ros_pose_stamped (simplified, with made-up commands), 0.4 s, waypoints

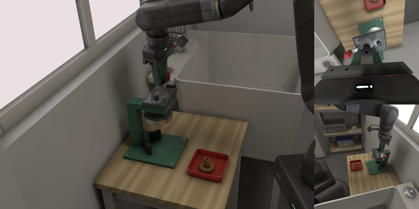R 516 -261 259, 0 0 -100, 56 83 0, 30. Camera 544 700 761, -1 -85 -53, -100 5 -7
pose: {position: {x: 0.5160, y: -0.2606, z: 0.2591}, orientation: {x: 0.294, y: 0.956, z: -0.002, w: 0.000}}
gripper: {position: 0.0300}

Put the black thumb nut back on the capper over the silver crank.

pose: {position: {x: 0.5160, y: -0.2606, z: 0.2511}, orientation: {x: 0.351, y: 0.936, z: -0.001, w: -0.002}}
gripper: {position: 0.0000}
